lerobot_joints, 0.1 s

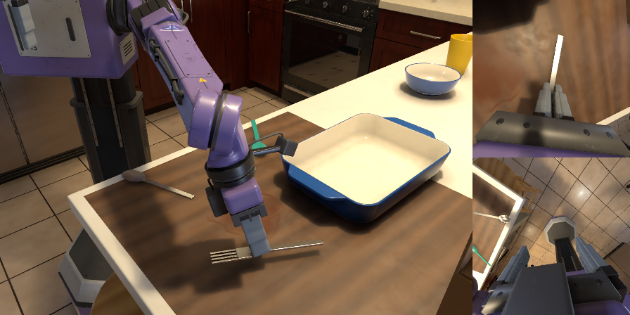R joints 139 1 72 76 106 109 -148, 416 80 1190, 0 0 -100, 0 -100 0, 94. L joints 103 19 -26 26 30 -77 -75, 654 566 958, 9 29 -95, 94 29 18, 10. Torso joints 750. Camera 1085 581 1398, -83 -9 -55, -10 99 -1
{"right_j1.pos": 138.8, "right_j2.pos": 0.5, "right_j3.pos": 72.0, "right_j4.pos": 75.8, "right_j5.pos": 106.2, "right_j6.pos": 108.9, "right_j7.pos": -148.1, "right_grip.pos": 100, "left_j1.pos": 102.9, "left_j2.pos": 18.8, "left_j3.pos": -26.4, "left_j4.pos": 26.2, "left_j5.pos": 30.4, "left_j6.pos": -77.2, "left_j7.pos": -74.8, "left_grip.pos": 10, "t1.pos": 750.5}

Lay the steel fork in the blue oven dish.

{"right_j1.pos": 138.8, "right_j2.pos": 0.5, "right_j3.pos": 71.9, "right_j4.pos": 75.7, "right_j5.pos": 106.1, "right_j6.pos": 108.9, "right_j7.pos": -148.1, "right_grip.pos": 100, "left_j1.pos": 104.5, "left_j2.pos": 18.7, "left_j3.pos": -26.4, "left_j4.pos": 26.4, "left_j5.pos": 30.3, "left_j6.pos": -78.9, "left_j7.pos": -74.4, "left_grip.pos": 6, "t1.pos": 750.5}
